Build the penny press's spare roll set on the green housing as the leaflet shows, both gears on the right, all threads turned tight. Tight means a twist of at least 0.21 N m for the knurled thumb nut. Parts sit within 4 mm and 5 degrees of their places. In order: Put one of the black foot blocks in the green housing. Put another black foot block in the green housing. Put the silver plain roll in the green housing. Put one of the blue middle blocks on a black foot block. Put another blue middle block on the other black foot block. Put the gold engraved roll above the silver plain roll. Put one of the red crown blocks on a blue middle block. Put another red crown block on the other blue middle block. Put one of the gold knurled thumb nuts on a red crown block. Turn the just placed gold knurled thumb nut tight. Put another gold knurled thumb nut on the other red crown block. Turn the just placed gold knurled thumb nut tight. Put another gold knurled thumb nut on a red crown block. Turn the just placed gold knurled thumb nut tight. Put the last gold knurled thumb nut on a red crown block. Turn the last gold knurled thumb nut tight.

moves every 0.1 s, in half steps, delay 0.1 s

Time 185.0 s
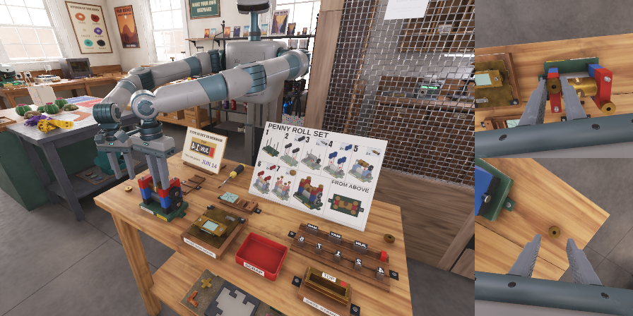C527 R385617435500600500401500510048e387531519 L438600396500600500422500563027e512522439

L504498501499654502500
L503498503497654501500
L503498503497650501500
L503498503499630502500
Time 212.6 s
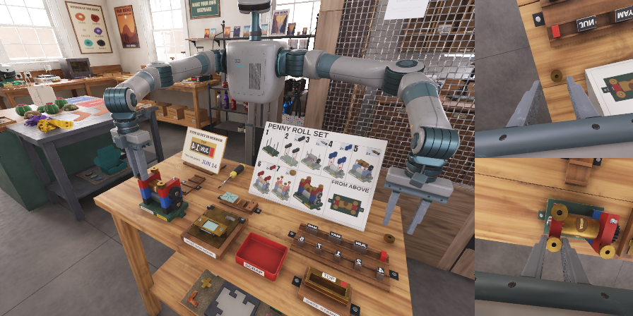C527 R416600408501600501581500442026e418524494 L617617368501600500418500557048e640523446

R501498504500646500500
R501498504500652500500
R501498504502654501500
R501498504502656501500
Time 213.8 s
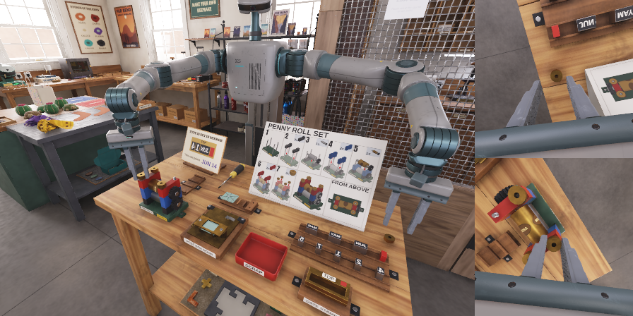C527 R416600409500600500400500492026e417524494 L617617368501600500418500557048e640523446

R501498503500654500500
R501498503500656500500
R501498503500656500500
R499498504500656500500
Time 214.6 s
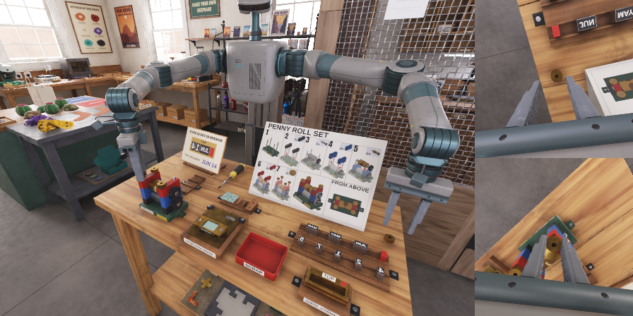C527 R416600408500600500502500600026e417524494 L617617368500600500418500557048e640523446

R501498504500656500500
R501498504500656500500
R501498504501646498500
R501498504501608498500
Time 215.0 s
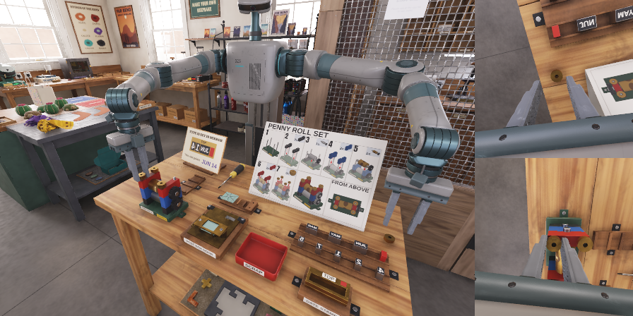C527 R416600408500600500575500566026e417524494 L617617368501600500418500557048e640523446

hold
R501498504501528498500
hold
hold
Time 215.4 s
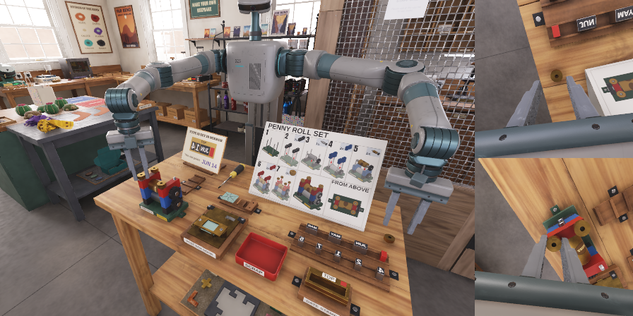C527 R416600408500600501594500534026e418524493 L617617368500600500418500557048e640523446

hold
R501498504500490500510
R501498504500476500500
R501498504498438499500
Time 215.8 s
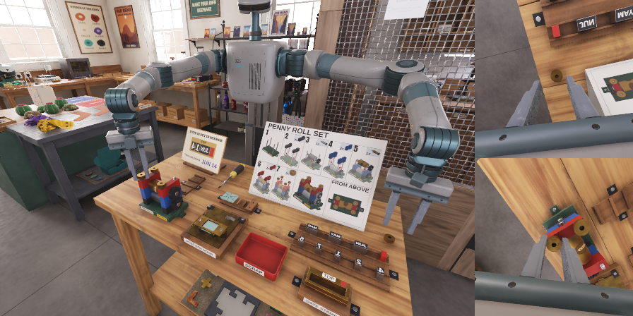C527 R416600408500600501594500535036e418524493 L617617368501600500418500557048e640523446

R500498506498398499500
R500496506498368499500
R498496506498354499500
R498496506498348499500
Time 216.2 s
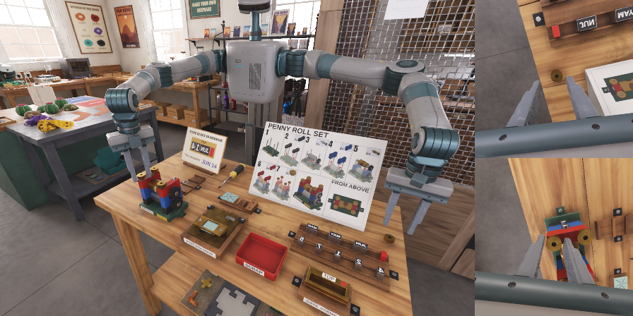C527 R416600408500600500563500577036e417524494 L617617368501600500418500557048e640523446

R499498504500346500500
R501498504500346500500
R501498504498346499500
R500498506498346499500
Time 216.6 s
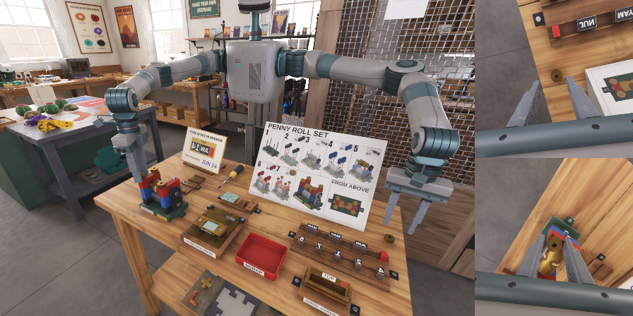C527 R416600408500600500486500599036e418524494 L617617368500600500418500557048e640523446

R500498506498344499500
R500498506498344499500
R501498504498344499500
R501498504498346499500
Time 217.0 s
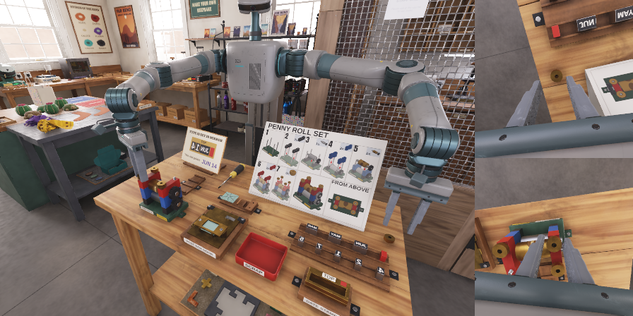C527 R416600408500600500417500556036e417524494 L617617368501600500418500557048e640523446

R501498504498346499500
R501498504498346499500
R501498504498346499500
R501498504498346499500
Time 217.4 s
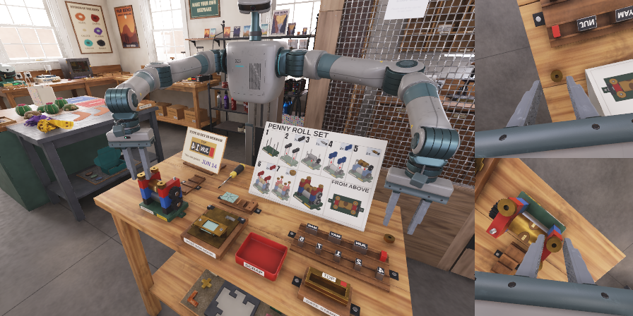C527 R416600408501600500403501477036e417524494 L617617368500600500418500557048e640523446

R501498504498344499500
R500498506498344499500
R500496506498344499500
R498496506497346501500
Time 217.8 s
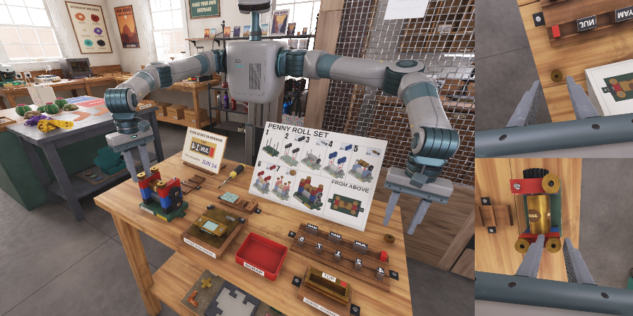C527 R416600408501600500452500412036e417524494 L617617368500600500418500557048e640523446

R498496506497346501500
R498498506497346501500
R501498504500346500500
R501498504500346500500
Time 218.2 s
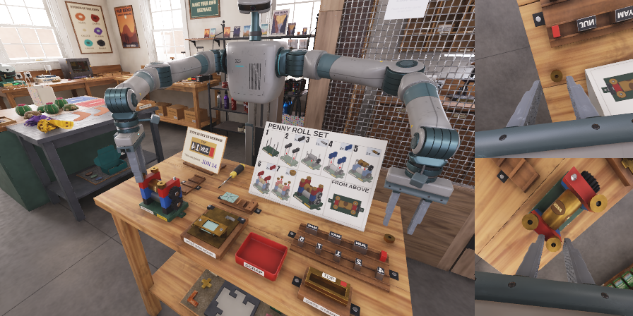C527 R416600408501600500523499403036e417524494 L617617368500600500418500557048e640523446

R502498505500352500500
R500498506500392500500
R500498506500436500500
hold
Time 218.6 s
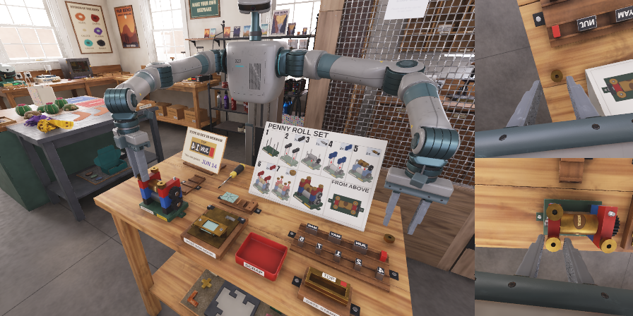C527 R416600408501600501587500451036e418524493 L617617368500600500418500557048e640523446

hold
hold
hold
R501498504498508499464
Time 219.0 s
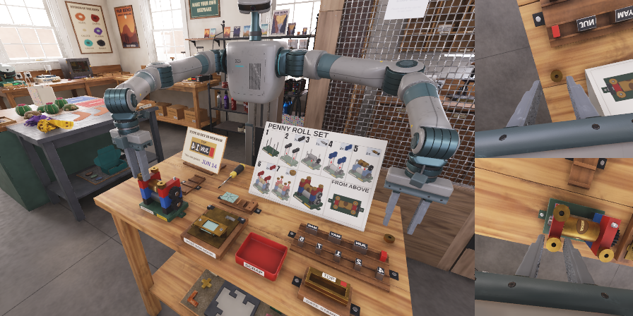C527 R416600408501600501590500457036e418524493 L617617368501600500418500557048e640523446

R501498504498524499500
R501498504500562500500
R501498504500602500500
R501498504500632500500
